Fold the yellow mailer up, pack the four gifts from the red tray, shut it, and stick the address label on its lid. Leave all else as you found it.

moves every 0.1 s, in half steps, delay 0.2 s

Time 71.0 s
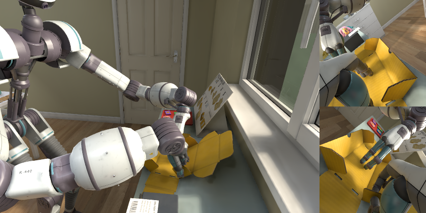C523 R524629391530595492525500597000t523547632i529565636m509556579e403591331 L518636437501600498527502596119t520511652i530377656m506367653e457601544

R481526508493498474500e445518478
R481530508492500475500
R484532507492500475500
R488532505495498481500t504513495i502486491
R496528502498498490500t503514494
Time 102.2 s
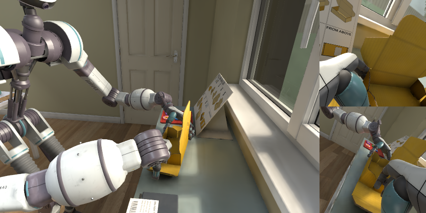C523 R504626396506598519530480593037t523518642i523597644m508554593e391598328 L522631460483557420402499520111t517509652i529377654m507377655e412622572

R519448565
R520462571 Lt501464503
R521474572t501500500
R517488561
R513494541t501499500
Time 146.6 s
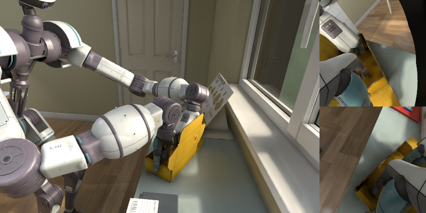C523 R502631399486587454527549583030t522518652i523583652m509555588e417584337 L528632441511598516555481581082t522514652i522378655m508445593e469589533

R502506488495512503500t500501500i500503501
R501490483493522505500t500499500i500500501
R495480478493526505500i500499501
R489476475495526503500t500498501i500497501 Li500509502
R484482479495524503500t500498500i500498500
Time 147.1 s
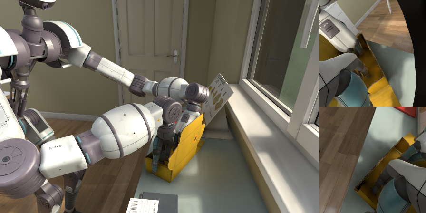C523 R501629397480586453535551579032t522518652i523587653m509555588e417583337 L528632441511598516555481581082t522514652i522379655m508445593e469589533

R484490479493524505500t501496500i501497500 Li500509502
R487496479492520506500 Li500507501
R488500477491516508500i502489499
R488504477492510506500i503484499 Li500507501
R488502477493506505500i503481499 Li500512503
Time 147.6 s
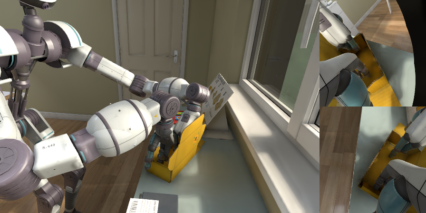C523 R497624394469584455548555568042t522514652i521600655m509555588e415582334 L528632441511598516555481581083t522514652i522376654m508445593e469589533

R491500480496504505500i503478498 Li500516504
R491496482i502476497
R493494484i502475497 Li501519505
R493492484i502476496
Ri503474496
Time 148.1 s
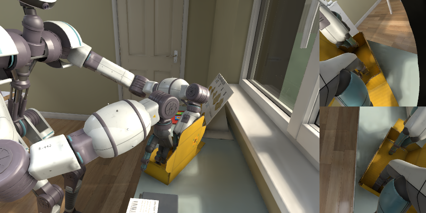C523 R494623390465582454550558565042t523513652i522597656m509555588e414581333 L528633441510598515555481581087t522514652i521368652m508445593e469589533

Ri504472495
Ri504471494
Ri504470493
Ri504469493
Ri504469493
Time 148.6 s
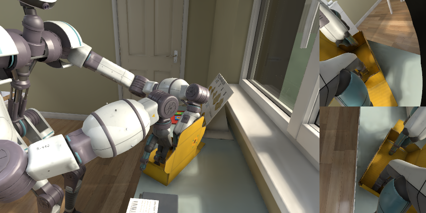C523 R494623390465582454550558565041t522513652i522595656m509555588e413581332 L528633440511598515555482582088t522514652i521366651m508445593e469589533

Ri504469492
Ri504470492 Li502524507
hold
Ri505471492
Ri505471492
Ri504471491 Li502525507
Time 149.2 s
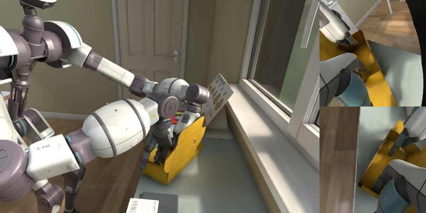C523 R494623390465582454550558565038t522514652i522590655m509555588e413581332 L528633440510598515555482582089t522514652i521363650m508445593e469590533

hold
Ri503472492
hold
Ri504474493 Li503526508
hold
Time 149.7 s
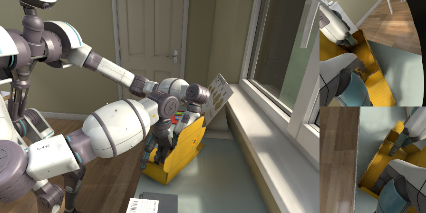C523 R494623390465582454550558565036t522514652i523586654m509555588e413581332 L528633440510598515555482582090t522514652i521362649m508445593e468590533

hold
Ri503475493
hold
Ri503476493
hold
hold
hold
Ri504477494
hold
hold
Ri503477494
Ri503477494
Ri503478494
hold
hold
Ri502478494
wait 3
Ri503479494
hold
Ri503479495
hold
Ri503480495
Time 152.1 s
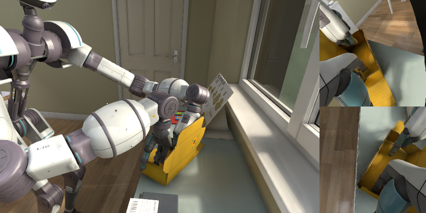C523 R494623390464581454550558565036t522514652i522587655m509555588e413581332 L528633440510598515554482582090t522514652i521361649m508445593e468590533

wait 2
Ri503482495 Li502525507
hold
Ri503483495
hold
Ri503484496
Lm500501500
Ri502485496
hold
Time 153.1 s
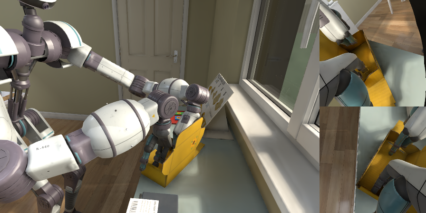C523 R494623389464581454550558564036t522514652i524586654m509555588e413581332 L528633440510598515555482582089t522514652i521364650m508445593e468590533

hold
Ri502485497 Lm500499500
hold
Ri502486497
Ri501486497
hold
